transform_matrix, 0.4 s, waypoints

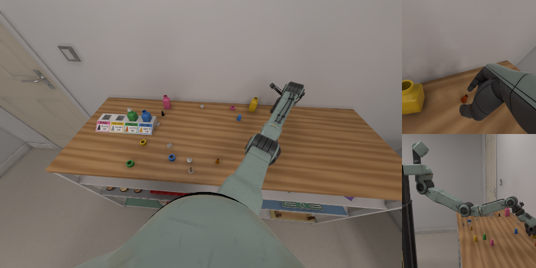R 818 -421 72, 20 16 -97, 61 -79 -1, 25, tips 20 26 149, 20 87 150, 8 53 89, -13 48 79. Base. Head 5 50. Camera 107 6 638, 64 5 -77, 8 -100 0
matrix: 0.770 0.608 0.196 0.818 0.586 -0.794 0.160 -0.421 0.253 -0.008 -0.968 0.072; gripper: 0.025; thumb: 0.020 0.026 0.149; index: 0.020 0.087 0.150; middle: 0.008 0.053 0.089; ring: -0.013 0.048 0.079
base: 0.000 0.000 0.000
head: 0.080 0.879

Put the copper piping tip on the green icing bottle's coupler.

matrix: 0.791 0.574 0.213 0.823 0.556 -0.819 0.143 -0.446 0.257 0.005 -0.966 0.061
head: 0.082 0.880
